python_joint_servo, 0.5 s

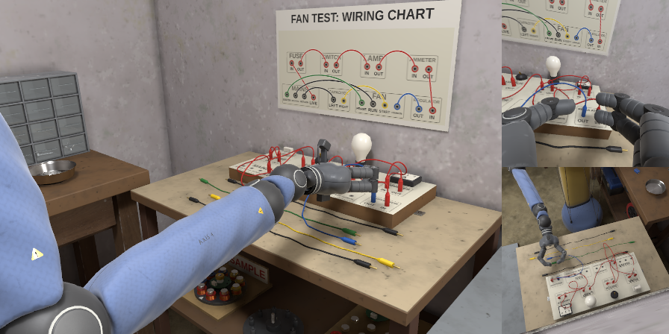R joints -5 29 -3 100 8 -20 113, 842 -504 132, 97 -14 -20, -13 -99 8, 30, tips 0 -27 159, 15 25 160, -15 25 160. Torso joints 920. Base. Camera -93 -909 496, 75 58 -32, 60 -80 -4
arm.servo_j([-0.081, 0.505, -0.057, 1.750, 0.133, -0.354, 1.979])
arm.gripper.move(0.030)
arm.move_thumb(0.000, -0.027, 0.159)
arm.move_index(0.015, 0.025, 0.160)
arm.move_middle(-0.015, 0.025, 0.160)
torso.move(0.920)
base.move(0.000, 0.000, 0.000)

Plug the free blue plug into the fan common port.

arm.servo_j([-0.038, 0.803, -0.057, 1.569, -0.331, 0.168, 2.031])
